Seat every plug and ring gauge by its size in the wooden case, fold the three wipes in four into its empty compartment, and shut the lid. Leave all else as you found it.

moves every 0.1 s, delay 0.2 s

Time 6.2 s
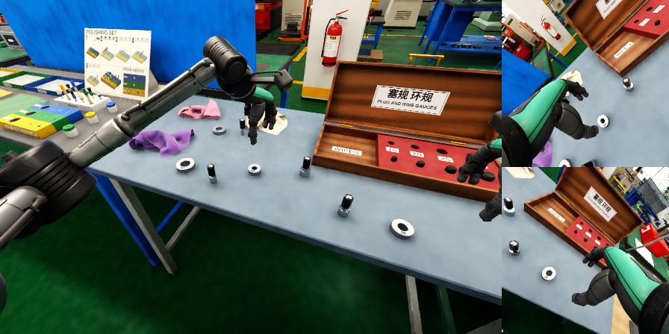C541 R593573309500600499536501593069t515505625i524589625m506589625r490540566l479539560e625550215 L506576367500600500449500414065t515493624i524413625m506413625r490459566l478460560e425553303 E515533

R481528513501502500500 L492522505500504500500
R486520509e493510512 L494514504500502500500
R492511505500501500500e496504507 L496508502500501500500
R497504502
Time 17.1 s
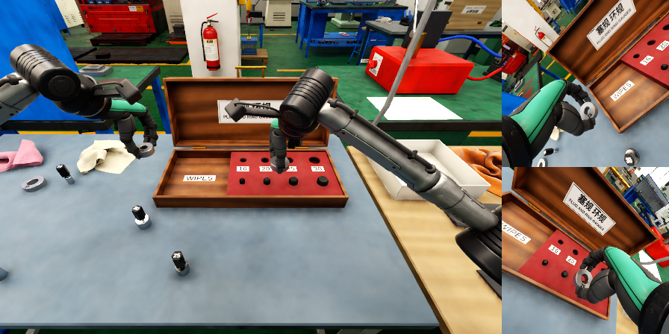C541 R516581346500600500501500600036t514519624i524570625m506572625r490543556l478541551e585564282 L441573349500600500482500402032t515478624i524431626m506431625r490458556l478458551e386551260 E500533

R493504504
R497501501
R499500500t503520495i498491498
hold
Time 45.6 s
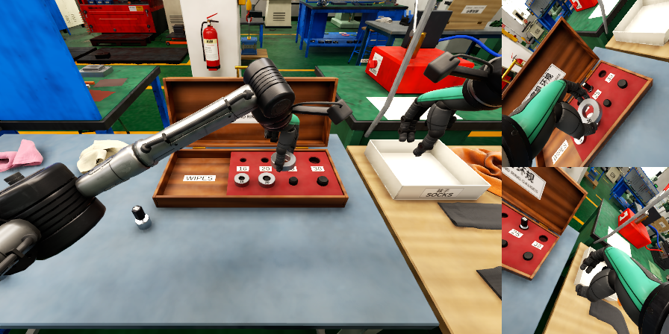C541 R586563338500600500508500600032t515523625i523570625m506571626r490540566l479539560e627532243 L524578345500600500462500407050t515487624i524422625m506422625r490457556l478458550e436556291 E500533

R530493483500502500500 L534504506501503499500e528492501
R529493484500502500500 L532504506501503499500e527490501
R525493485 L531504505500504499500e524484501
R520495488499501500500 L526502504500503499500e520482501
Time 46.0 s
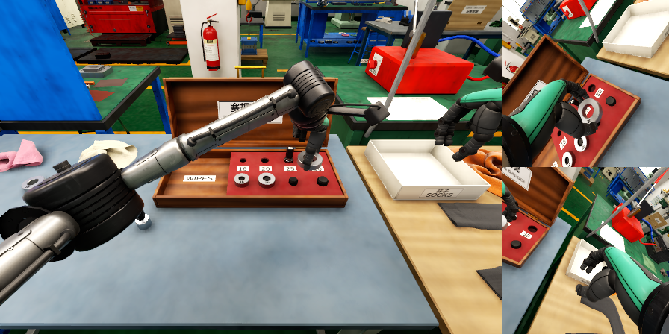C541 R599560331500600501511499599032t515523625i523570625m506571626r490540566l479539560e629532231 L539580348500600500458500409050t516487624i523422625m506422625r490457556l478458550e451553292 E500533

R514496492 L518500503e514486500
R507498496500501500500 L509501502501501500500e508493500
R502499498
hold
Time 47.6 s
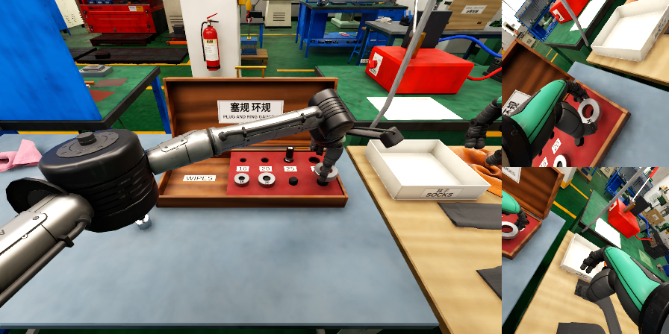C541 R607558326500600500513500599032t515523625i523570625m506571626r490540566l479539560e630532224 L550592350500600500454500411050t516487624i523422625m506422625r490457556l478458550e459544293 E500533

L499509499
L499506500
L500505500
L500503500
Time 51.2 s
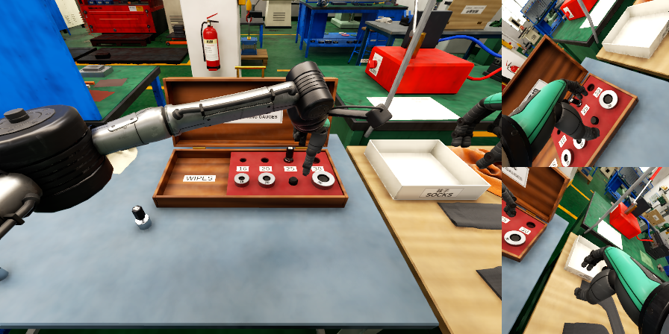C541 R600558325500600500513500599046t515517624i523577625m506578626r490540566l479539560e630532225 L535579345500600500459500409074t515498624i524409625m506409626r490460566l479461559e446537295 E500533

R468503499500495500500 L457495487500496501500e460495492
R462503499500494500500 L457495486499495501500e461497490
R459504499500494500500 L457495487499495500500e464499488
R458504500500494500500 L457495490499495500500e463499485
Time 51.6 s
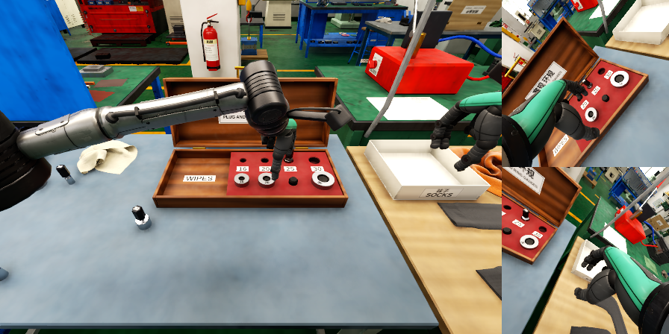C541 R589559325500600500507500600046t515517624i523577625m506578626r490540566l479539560e629532228 L516577339500600501465501406074t515498624i524409625m506409626r490460566l479461559e427537292 E500533

R458504500500493500500 L457497493499495500500e465499483
R458504500500493500500 L456498497499494501500e467500482
R458504500500493500500e493495526 L456498501499494501500e469499481
R458504500500493500500 L456499502500494500500
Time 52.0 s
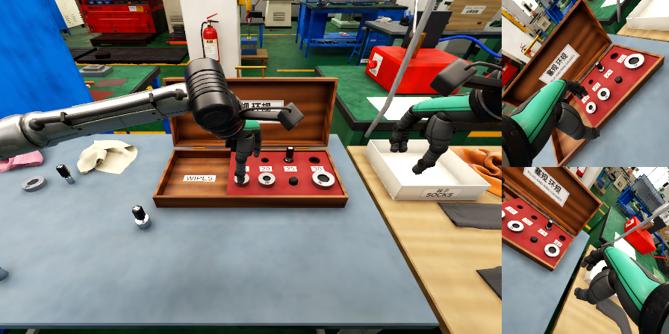C541 R571561325500600500497500600046t515517624i523577625m506578626r490540566l479539560e628532237 L498575336500600500472500404074t515498624i524409625m506409626r490460566l479461559e411536286 E500533

R458503499500493500500 L456499503500494500500
R458504499500493500500 L455499503500493501500
R459504500500493500500 L456498503500493501500
R459505500500494500500 L456499503499493500500
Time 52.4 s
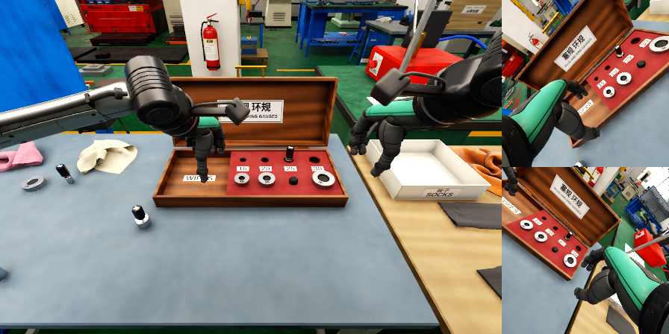C541 R553563325500600500487500599046t515517624i523577625m506578626r490540566l479539560e624530249 L479575337500600500482500402074t515498624i524409625m506409626r490460566l479461559e398536276 E500533

R458504499500494500500 L456499503499494500500e479496475
R458504499500493500500 L456499503500494500500
R458504499500493500500e478496528 L456498503500493500500
R458505500500493500500e477496527 L456499502500493500500
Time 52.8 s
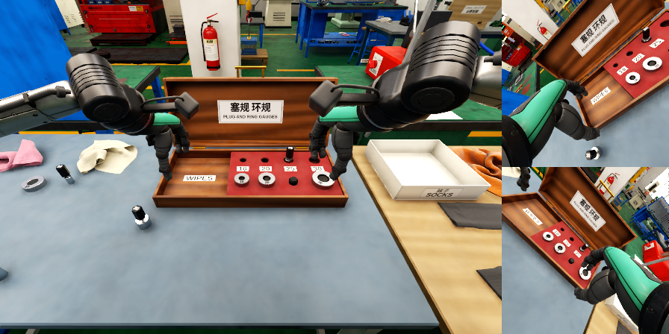C541 R534565325501600500477500597046t515517624i523577625m506578626r490540566l479539560e617529262 L459574338500600500491500400074t515498624i524409625m506409626r490460566l479461559e388536266 E500533

R458503500500493501500e474497526 L456498503500493501500
R458504500500493501500e472499525 L456499503500494501500
R460504499500494500500e472499523 L456499503500494500500
R462504499500494500500e471501521 L456499503500493500500
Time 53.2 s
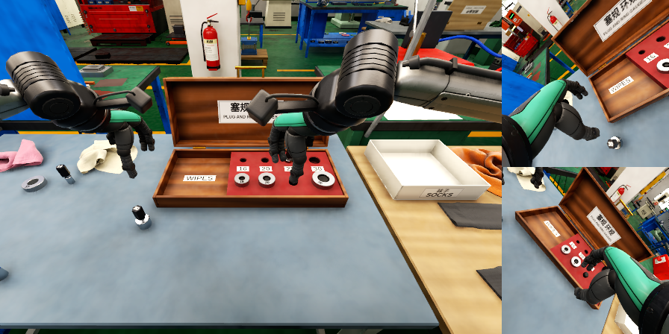C541 R516567325500600499467501594046t515517624i523577625m506578626r490540566l479539560e607528274 L440574340500600500502500400074t515498624i524409625m506409626r490460566l479461559e381535255 E500533

R464504499501495500500e473500518 L456498503500493500500
R466506499501495501500e475500515 L457498502500494500500
R468506499500496501500 L456499502500494500500
R469505498500496501500 L456499503500493501500
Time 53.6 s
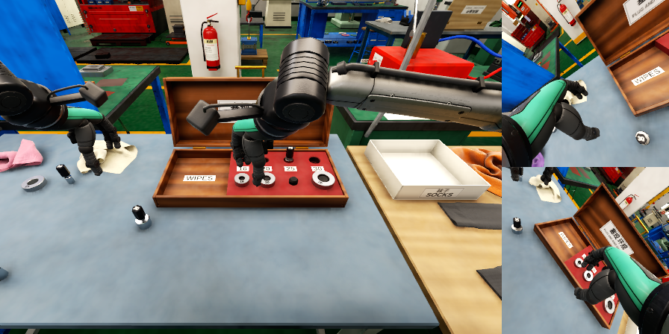C541 R499569324501600500459501591046t515517625i523577625m506578626r490540566l479539560e594527284 L421573341500600500512500401074t515498624i524409625m506409626r490460566l479461559e377535246 E500533

R469505498500496500500 L456499503500493501500
R469506499500496500500 L456498503500493500500
R469506499501497500500 L456498502500493500500
R470506498501497501500 L457499502500494500500
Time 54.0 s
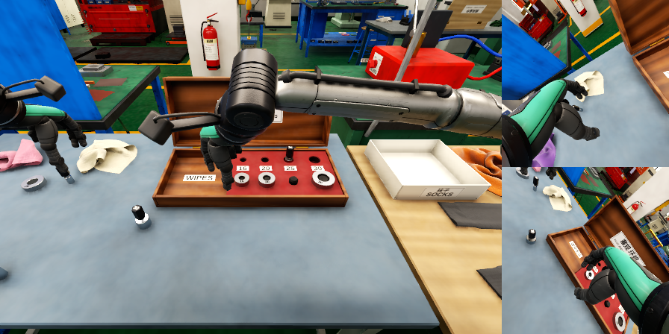C541 R485571324501600499453501588046t515517624i523577625m506578626r490540566l479539560e583528289 L401573342500600499521500402074t515498624i524409625m506409626r490460566l479461559e375534240 E500533

R470505498500496501500e474501506 L456499503501494500500
R470506499500496500500e473499505 L456498503501493501500
R469505499500496500500 L458500503500493501500
R469505498500496501500 L461503505500494500500
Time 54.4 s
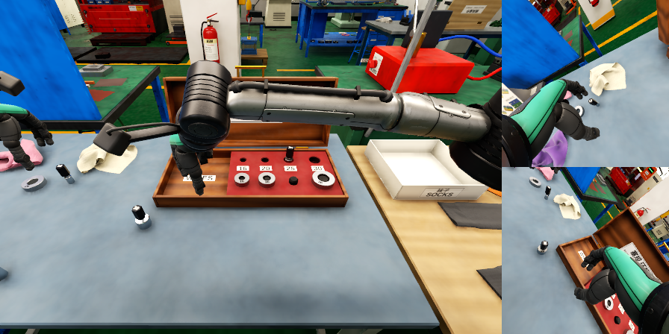C541 R472574324501600499449501586046t515517624i523577625m506578626r490540566l479539560e571529293 L382572344500600500531500405074t515498624i524409625m506409626r490460566l479461559e374534237 E500533

R469506498500496501500 L465507508500495500500
R469506498501497500500 L471512510500496501500
R469506499501497500500 L475516512501496501500
R470505499500496501500e474501498 L478519513501496500500
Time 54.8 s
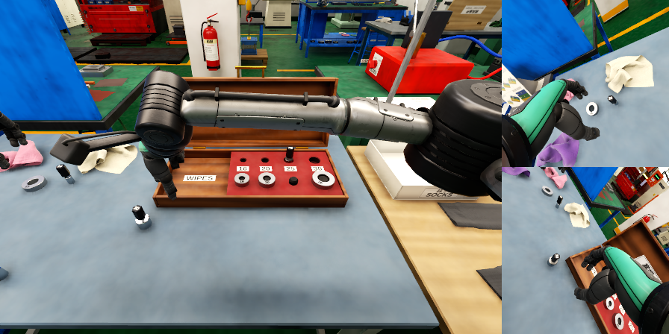C541 R458577323501600499444501583046t515517624i523577625m506578626r490540566l479539560e559531294 L365575347500600499539499408074t515498624i524409625m506409626r490460566l479461559e375535239 E500533

R471505498500496501500 L479520513500496500500
R472505498501497500500 L480518512500497501500
R476505498500497500500 L483516510500498501500
R483503499 L488511507501498500500
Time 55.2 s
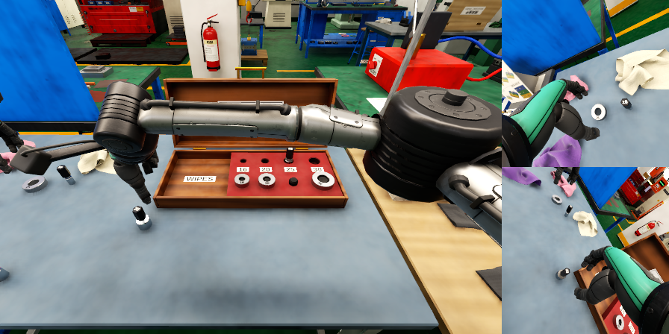C541 R445580323501600500439501579046t515517624i523577625m506578626r490540566l479539560e547532294 L356583353500600499544499410074t515498624i524409625m506409626r490460566l479461559e377537245 E500533

R491501500 L494505504
L498501501500499501500
L500499500
hold
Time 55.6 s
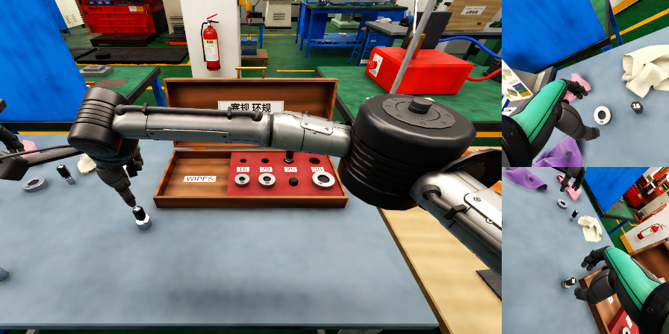C541 R439581322501600499437501578046t515517624i523577625m506578626r490540566l479539560e539533292 L351588355500600500546500411074t515498624i524409625m506409626r490460566l479461559e379539250 E500533

hold
hold
R500503500500499500500t500505500i500498500m500497500 L500502500t500497500i500503500m500503500
R501506500t500506500i500495500m500495500 L500506500t500496500i500502500m500502500
R501511500501499500500m500495500 L501513500t500489500i499505500m500505499r500500498l500499499
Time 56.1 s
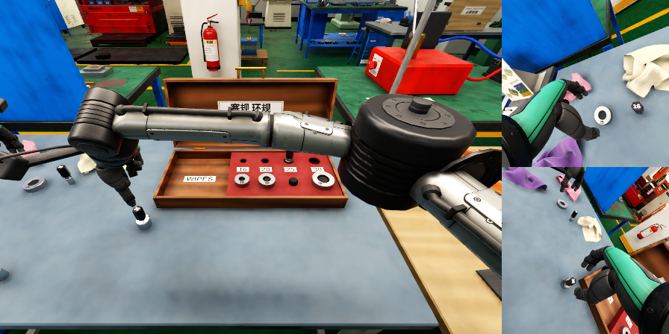C541 R439581322500600499437501578046t515517625i523577625m506578626r490540566l479539560e539533292 L351588355499600500546500411074t515498624i524409625m506409626r490460566l479461559e379539250 E500533

R501516501t500501500i501500500m500499500 L501519501t500499500i500501500m500501500r499500500l501500500e501501500
R501519501500499501500t501506499i500498500m500497499r500500499l500500499 L500522501t500492500i500505500m500505500r500500499l501500499
R501520501t500501500i500498500m500499500r500500501l501500500 L500521501501500499500t500503500i500499500m500500501r500500501l500500501
R500518500t500503500m500497500r499500500 L501521500i500499500m500499500
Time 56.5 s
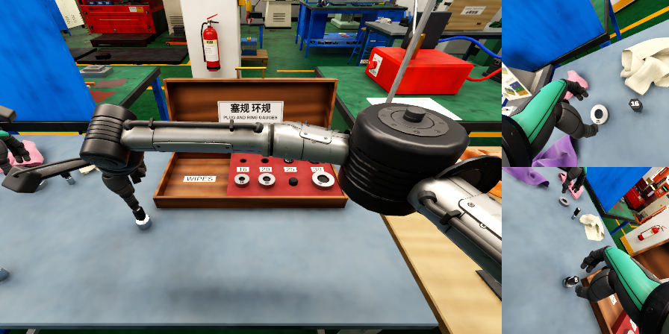C541 R439587323500600500436500577036t515522624i524574625m506573626r490540566l479539560e539536292 L351594356499600500546500411064t515491625i524413625m506412625r490460565l479461559e379540250 E500533

R500516500t500497500m500500501r500500501 L500519500m500498500l500500501
R500515499t500498500m501500500e500513499 L500517500
R500513499m500501500e500515499 L500514500
R500509500 L500510500
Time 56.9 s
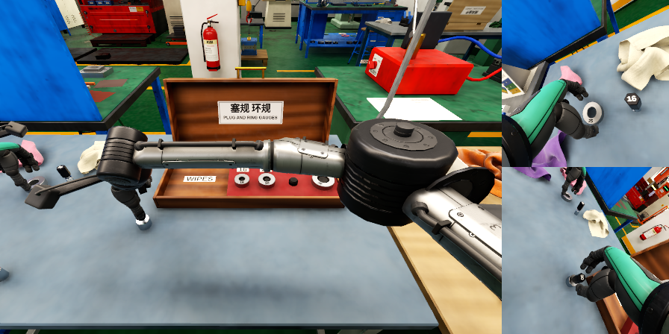C541 R439595323500600500436500577032t515524624i524571625m506571626r490540566l479539560e540540292 L351603356500600500546500411066t515493625i524413625m506413625r490460566l479461560e380542251 E500533

R500505501 L500506500
R500502500
R501501499
hold
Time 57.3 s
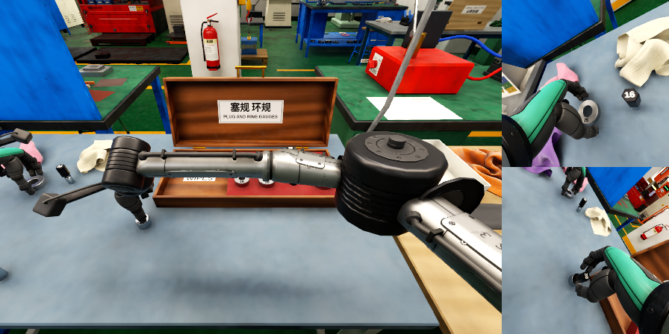C541 R439598323500600500436500577034t515523624i524571625m506572626r490540566l479539560e540544292 L351607356500600500546500411066t515493625i524413625m506413625r490460566l479461560e380543252 E500533

hold
Rt500503500i500498500m500497500 Lt500497500i500503500m500503500
Rt500505500i500496500m500494500 Lt500495500i500505500m500505500
Ri500496500 Li500505500m500505500
Rt500504500i500495500m500494500 Lt500496500i500505500m500505500
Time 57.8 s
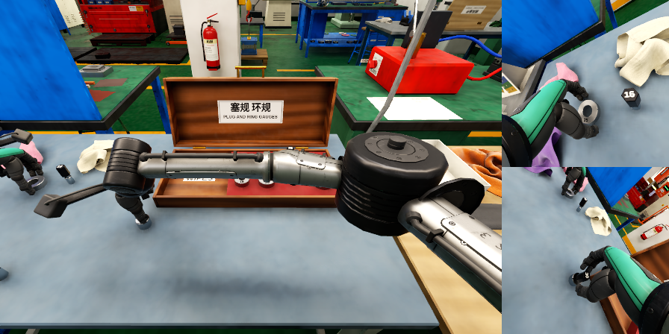C541 R439599323500600500436500577031t515524624i524570625m506570626r490540566l479539560e540544292 L351607356500600500546500411063t515492625i524415625m506414626r490460566l479461560e380543252 E500533

Rt500504500i500495500m500494500 Lt500496500i500505500m500505500
Rt500504500i500495500m500494500 Lt500496500i500505500m500505500
Rt500504500i500495500m500499499 Lt500496500i500505500m500505500
Rt500504500i500495500 Lt500501500i500505500m500506500
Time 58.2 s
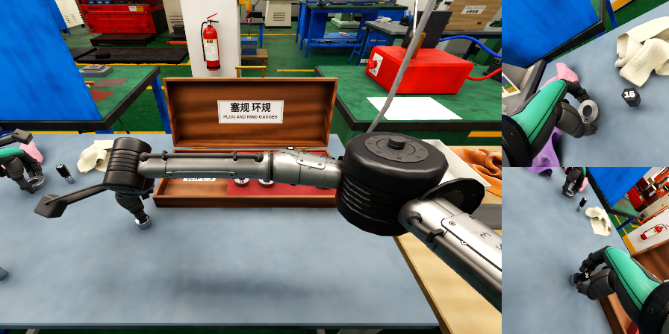C541 R439599323500600500436500577019t515530624i524564625m506563626r490540566l479539560e540544292 L351607356500600500546500411051t515487625i524421625m506421626r490460566l479461560e380543252 E500533

Rt499500500i500499500m500498500 Lt499500500i500501500m500501500
Rt501508498i499497499m500494499r500500498l500500499 Lt500491499i500503500m500503499r500500499l500500499
Rt502516495i498493497m500491497r500500497l500500497 Lt501481497i499506499m500506498r500500497l501500497
Rt502518494i498491497m500491496r500500497 Lt502476496i499509498m500509497
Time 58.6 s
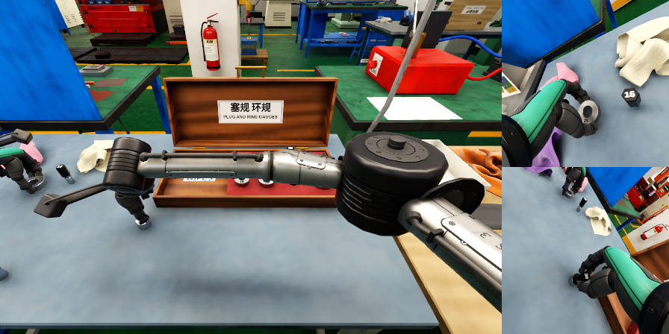C541 R439598323500600500436500577015t515531625i524561626m506561626r490540566l479539560e540544292 L351607356500600500546500411048t515488625i524425625m506424626r490460566l479461560e380543252 E500533

Rt502514495i499493497m500494497r500500497l501500497 Lt502478496i499510498m500510497r500500497l501499497
Ri499493498r500500497 Lt502477496i499512498m500512497r500500497
Rt501513496r500500497l501501498 Lr500500497l500500498
Rr500500497l500500498 Lr500500497l500500498
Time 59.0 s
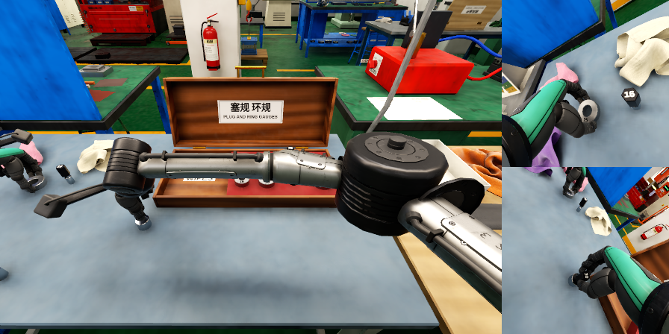C541 R439599323500600500436500577012t515533624i524561625m506559625r490540562l479539556e540544292 L351607356500600500546500411045t515484624i524425625m506424625r490460562l479460556e380543252 E500533

hold
Rr500501497l500500498 Lm499512497r500499497l500499498
hold
R500498500
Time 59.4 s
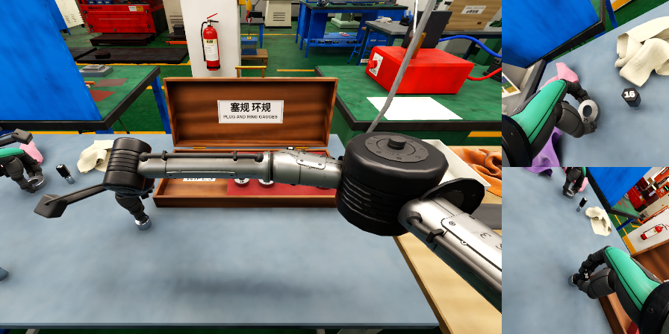C541 R439599323500600500436500577012t515533624i524561625m506559625r491540559l479539554e540544292 L351607356500600500546500411045t515484624i524425625m507425625r490460559l479460554e380543252 E500533

R500495500t502513496r499501499l500501499 L500497500r500499499l500499498
R500489500 L500494499
R500482499r499501499l500501499 L500490499
R500476499i499492497r500501499l500501499 L501485499r499499499
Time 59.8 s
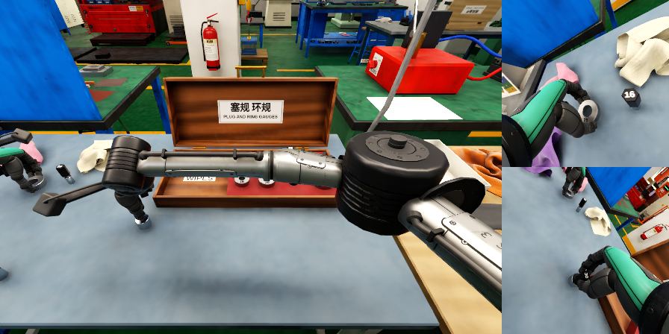C541 R439597323500600500436500577012t515533624i524561625m506559625r490541557l479540552e540544292 L351607356500600500546500411044t515484624i524425625m506425626r490458557l478459551e380543252 E500533

R500474499t502516495i499491497m499493497 L501481500
R502476499t502518493i498490496m499492496r500501499l500501499 L500480500
R504477500t502519493 L500482499
R512480503500502500500i498489496m500493497 L500482499
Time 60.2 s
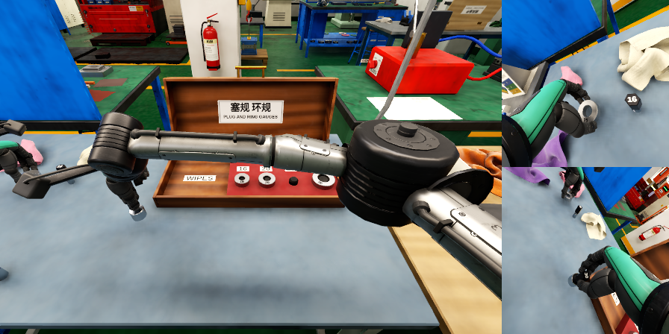C541 R439588323500600500436500577011t515534624i524561625m506558625r490542556l478541551e540540292 L351601356500600500546500411044t515484624i524425625m506425626r490458556l478458551e380542251 E500533

R523485506500506500500t502517494e518490504 L501481500
R533490509500508500500e527492504 L501481500
R539494511500509500500e531496504 L501481500500501500500
R542496512500510500500e534498502 L503481499
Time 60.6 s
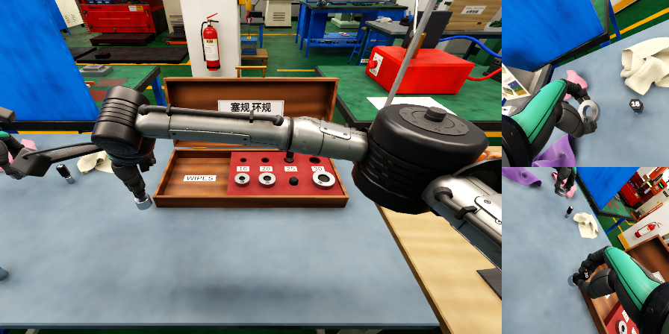C541 R446581325500600500440500580010t515534624i525561625m506558624r490543556l478542550e545536293 L351593356500600500546500411044t515484624i524425625m506425626r490458556l478458551e379540250 E500533

R543497512500510499500e533499501 L506483498
R542495511500510499500e532497499 L510483497500501500500
R543496511500510500500e533498497 L516487494500503500500
R542494512500510500500 L521487493500504500500
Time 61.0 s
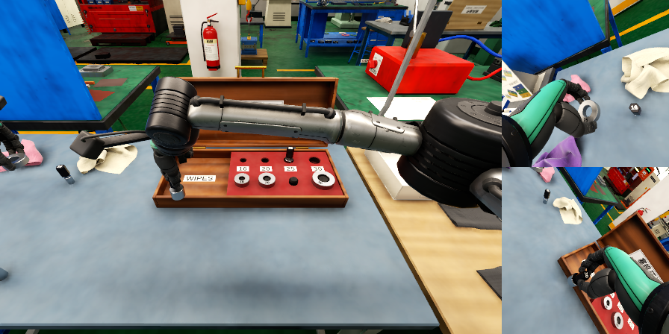C541 R464579330500600501453499588010t515534624i525561625m506558624r490543556l478542550e559535294 L353586355500600500546500411044t515484624i524425625m506425626r490458556l478458551e379538249 E500533

R543496511500510499500 L526489492500504500500
R542496511500510499500 L529490492500505500500
R542496512500510500500 L530491492500505500500
R542496512499510500500e529497491 L529491492500505500500
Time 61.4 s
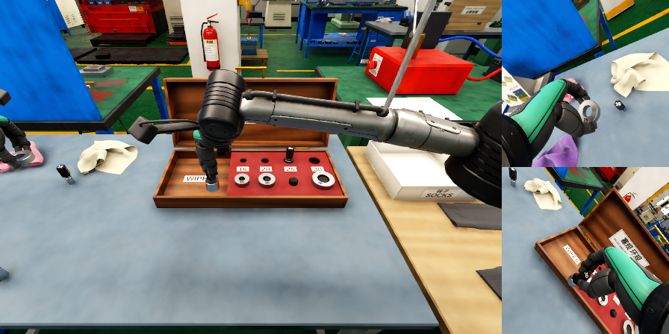C541 R483578335500600501467499594010t515534624i525561625m506558624r490543556l478542550e573535293 L362581352500600500540500408044t515484624i524425625m506425626r490458556l478458551e377537245 E500533

R543496512499510500500e527496490 L529490491500505500500
R542495512500510500500e526497489 L530490491500505500500
R542495511500510500500e524498488 L529491491499505500500
R542496511500510499500e524499487 L530494492499506499500
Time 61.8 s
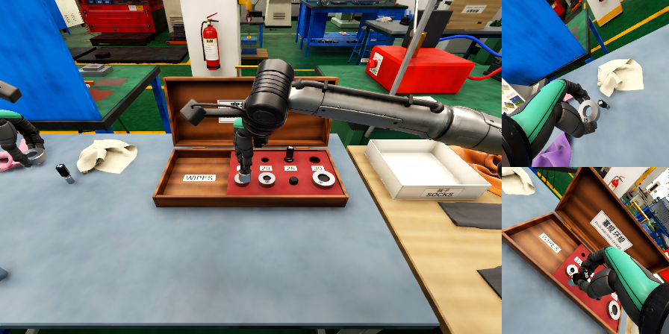C541 R501576340500600500481500598010t515534624i525561625m506558624r490543556l478542550e586534288 L375577349499600501533501406044t516484625i524425625m506425626r490458556l478458551e375536240 E500533

R542496512500510499500e522498487 L530495493500507499500
R542497512500510500500e521499487 L530498492500508500500
R541496512500510500500e519499487 L530499492500508500500
R538497514500508500500e515499489 L531499492500508500500
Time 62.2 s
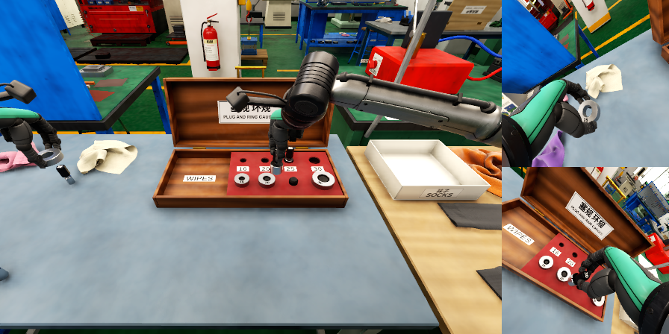C541 R522575346500600500498500600010t515534624i525561625m506558624r490543556l478542550e598534281 L390575345500600500522500403044t516484625i524425625m506425626r490458556l478458551e375535238 E500533

R532499518500505500500 L531499492500508500500
R526502521500503499500i497488495 L530499492499508500500
R522503524 L530498493499508499500
R520505525 L531499492500509499500
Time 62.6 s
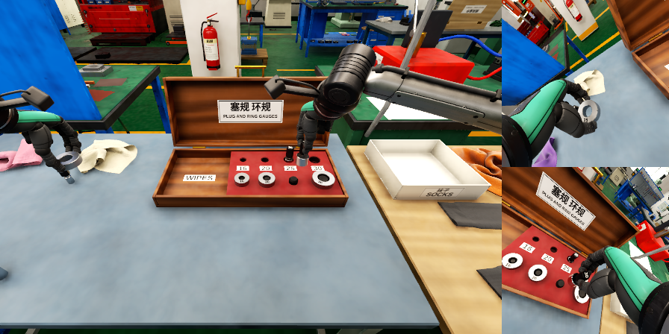C541 R535575352500600500507500600010t515534624i525561625m506558624r490543556l478542550e603533278 L401575342499600500512501401044t516484625i524425625m506425626r490458556l478458551e374535237 E500533

R519505525 L531500492500509500500e500497502
R518505525 L531499492500508500500
R517506524 L531498492500508500500
R513509520 L528500492500508500500
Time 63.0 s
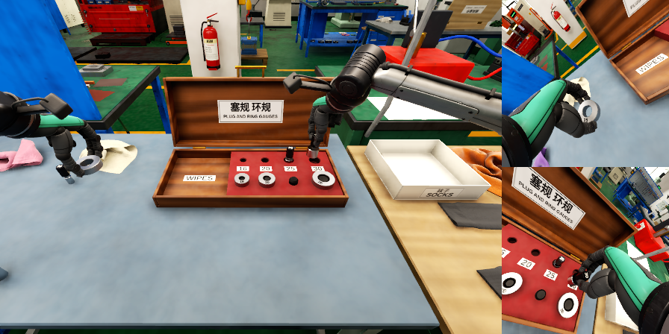C541 R544577364501600500507500600010t515534624i524561625m506558624r490543556l478542550e603535278 L415576339499600500499500400044t516484625i524425625m506425626r490458556l478458551e375535238 E500533

R508511516 L524499494500507499500
R504510511 L519499495500505499500
R502507506 L513499496500503500500
R500504503 L507499497
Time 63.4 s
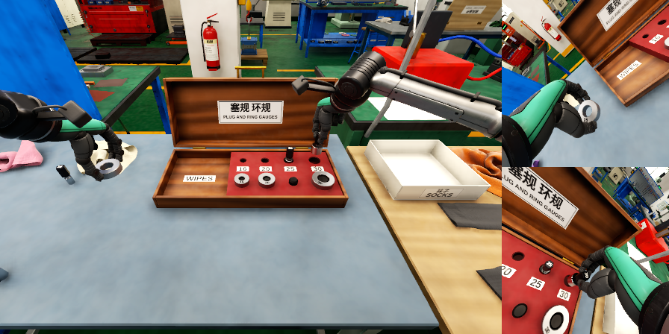C541 R549582372501600500508500600010t515534624i524561625m506558624r490543556l478542550e600537280 L427576336500600500488500401044t516484625i524425625m506425626r490458556l478458551e375535240 E500533

hold
hold
L500498500
hold
R500500499
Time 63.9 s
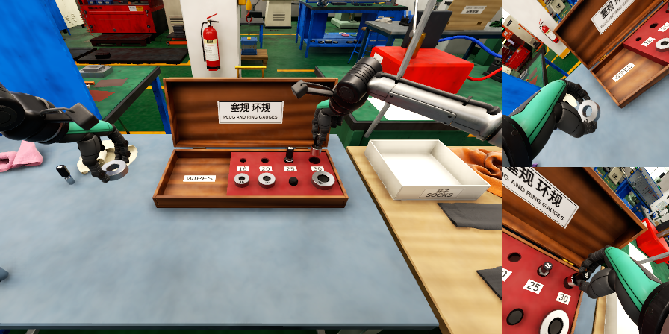C541 R549584373501600500507500600010t515534624i524561625m506558624r490543556l478542550e599538281 L429576335500600500487500401044t516484625i524425625m506425626r490458556l478458551e376535241 E500533

R500504499501500500500
R500508498502500498500
R500511498502500497500
R500510499502500498500
R500509499
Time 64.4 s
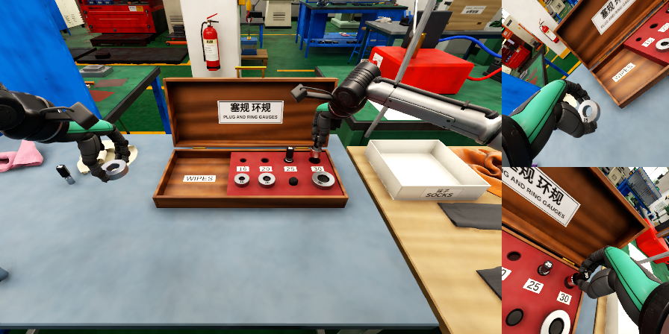C541 R549586373502600501507498600010t515534624i524561625m506558624r490543556l478542550e599539280 L429576335500600500487500401044t516484625i524425625m506425626r490458556l478458551e376535242 E500533

R500507499e500499500
R500505499
R500503500
R500505499
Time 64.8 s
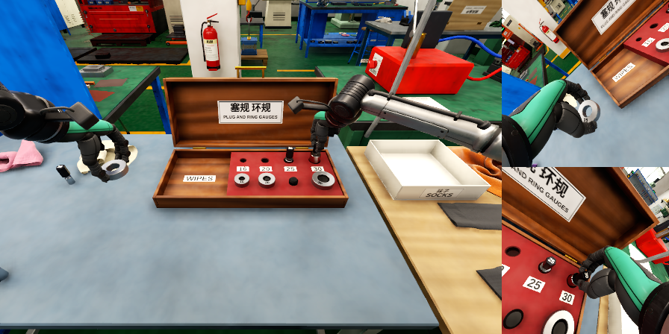C541 R549591373504600503507497600010t515534624i524561625m506558624r490543556l478542550e599540280 L429576335500600500487500401044t516484625i524425625m506425626r490458556l478458551e376535242 E500533

R500505500
R500505500
R500504500
R500502499
